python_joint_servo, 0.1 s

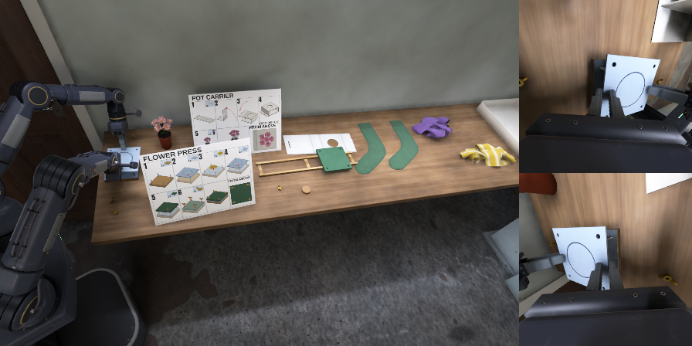R joints -40 68 2 82 -15 17 79, 462 240 77, 21 44 -87, -39 -78 -49, 12. L joints 28 56 3 57 -2 80 -49, 526 361 74, -21 -44 -87, -38 -78 49, 12. Torso joints 567. Base. Camera 384 -701 1172, 41 45 -79, 81 -58 9
right.servo_j([-0.700, 1.181, 0.035, 1.428, -0.269, 0.305, 1.376])
right.gripper.move(0.012)
left.servo_j([0.484, 0.985, 0.058, 0.995, -0.031, 1.399, -0.849])
left.gripper.move(0.012)
torso.move(0.567)
base.move(0.000, 0.000, 0.000)

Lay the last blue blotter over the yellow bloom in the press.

right.servo_j([-0.694, 1.187, 0.050, 1.425, -0.273, 0.301, 1.362])
right.gripper.move(0.010)
left.servo_j([0.492, 0.971, 0.056, 1.030, -0.028, 1.377, -0.850])
left.gripper.move(0.010)
